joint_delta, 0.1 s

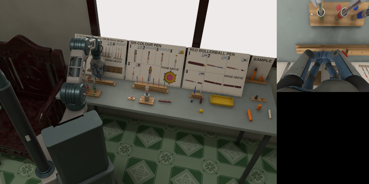R joints 33 3 46 81 0 54 -39, 573 -365 72, 0 0 -100, 100 4 0, 0, tips 0 -9 157, 9 0 157, 0 10 158, -10 0 158. Torso joints 585. Base. Camera -787 61 1181, 64 -36 -68, -49 -87 -1

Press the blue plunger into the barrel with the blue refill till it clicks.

R500501470496500534499500t500511494i485500491m500482490r518500490 B500500500
